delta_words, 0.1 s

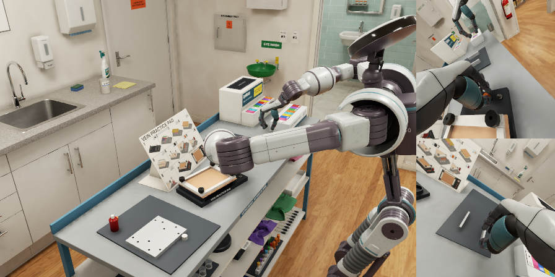R 314 859 1887, 0 100 -1, -83 0 56, 24, tips 21 35 153, 30 80 155, 6 80 154. L 109 961 1604, 3 100 8, -43 8 -90, 5, tips 21 -46 153, 34 -71 155, 8 -72 154. Base. Camera 1023, -1 44 90, 100 3 0

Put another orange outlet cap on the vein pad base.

R right 0 open 1t500499500i500500500m500499500 L down 2 close 5t501491497i499504499m500504498 B500500500
